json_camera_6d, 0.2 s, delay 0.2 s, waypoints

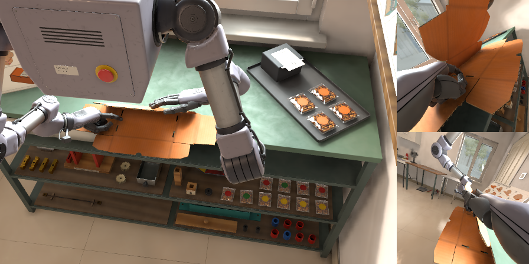R -56 -28 1275, -34 78 52, -93 -35 -8, 31, tips 56 104 75, 31 145 91, 5 154 102, -20 144 98, -44 120 88. L -330 -4 1443, 45 48 75, -68 73 -7, 0, tips 33 -78 95, 27 -113 120, 5 -41 64, -11 -37 59, -27 -37 55. Base. Camera 1866, -2 -65 -76
{"right": {"position": [-0.056, -0.028, 1.275], "rotation": [-0.122, 0.516, -0.848, -0.932, -0.354, -0.081], "gripper": 0.031, "thumb": [0.056, 0.104, 0.075], "index": [0.031, 0.145, 0.091], "middle": [0.005, 0.154, 0.102], "ring": [-0.020, 0.144, 0.098], "little": [-0.044, 0.120, 0.088]}, "left": {"position": [-0.330, -0.004, 1.443], "rotation": [0.581, 0.481, -0.657, -0.679, 0.731, -0.066], "gripper": 0.000, "thumb": [0.033, -0.078, 0.095], "index": [0.027, -0.113, 0.120], "middle": [0.005, -0.041, 0.064], "ring": [-0.011, -0.037, 0.059], "little": [-0.027, -0.037, 0.055]}, "base": [0.000, 0.000, 0.000]}

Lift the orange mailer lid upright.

{"right": {"position": [-0.059, 0.024, 1.283], "rotation": [-0.114, 0.559, -0.821, -0.940, -0.329, -0.094], "gripper": 0.030, "thumb": [0.056, 0.104, 0.074], "index": [0.031, 0.144, 0.094], "middle": [0.005, 0.153, 0.102], "ring": [-0.020, 0.144, 0.098], "little": [-0.044, 0.122, 0.085]}, "left": {"position": [-0.330, 0.006, 1.452], "rotation": [0.590, 0.485, -0.645, -0.697, 0.710, -0.104], "gripper": 0.000, "thumb": [0.032, -0.071, 0.101], "index": [0.024, -0.087, 0.126], "middle": [0.005, -0.041, 0.064], "ring": [-0.011, -0.037, 0.059], "little": [-0.027, -0.036, 0.055]}, "base": [0.000, 0.000, -0.001]}
